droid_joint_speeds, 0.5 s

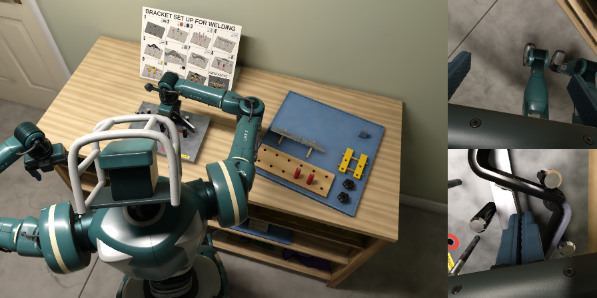R joints 83 33 -85 86 -95 83 -7, 532 -129 67, 7 12 -99, 86 -50 0, 2. L joints 102 70 -89 127 -80 97 -122, 347 269 156, 0 0 -100, 0 -100 0, 110. Torso joints 374. Base. Camera -363 -70 1200, 52 -17 -84, -29 -96 1

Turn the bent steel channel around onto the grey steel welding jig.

[0.00, 0.00, 0.00, 0.00, 0.00, -0.01, 0.00, 0.87, 0.00, 0.00, 0.00, 0.00, 0.00, 0.00, 0.00, 0.00, 0.000, 0.000, 0.000, 0.000]
